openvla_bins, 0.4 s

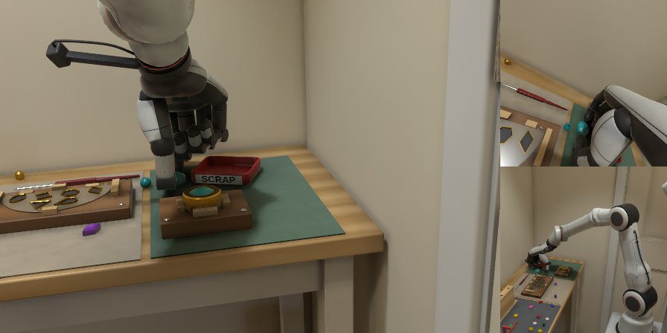R -106 21 845, 6 94 33, 8 -34 94, 21, tips 23 37 155, 24 96 157, 9 62 105, -14 57 94, -30 55 84. Camera 289, -6 -94 -33

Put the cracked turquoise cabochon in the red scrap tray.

128 128 128 128 128 128 23 129 132 128 129 122 128 128 128 128 128 128 128 128 128 128
